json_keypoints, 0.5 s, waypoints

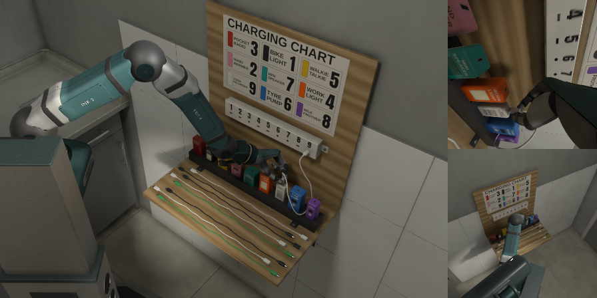R 161 -665 981, -36 -55 -75, 73 -67 14, 0, tips 17 36 124, 16 58 125, 7 45 63. Base. Camera -812 -488 1989, 74 0 -67, 0 -100 0
{"arm": {"points": [204.8, -598.6, 1071.3, 153.9, -657.8, 979.7, 168.7, -671.5, 982.5], "thumb": [16.6, 35.9, 123.7], "index": [15.8, 57.8, 125.1], "middle": [6.8, 44.7, 62.6]}, "base": [0.0, 0.0, 0.000]}

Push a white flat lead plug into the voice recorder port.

{"arm": {"points": [205.1, -598.7, 1067.3, 154.0, -657.9, 975.7, 168.6, -671.4, 978.5], "thumb": [17.6, 55.9, 115.7], "index": [19.8, 35.9, 115.1], "middle": [6.8, 44.7, 62.5]}, "base": [0.1, 0.0, 0.001]}
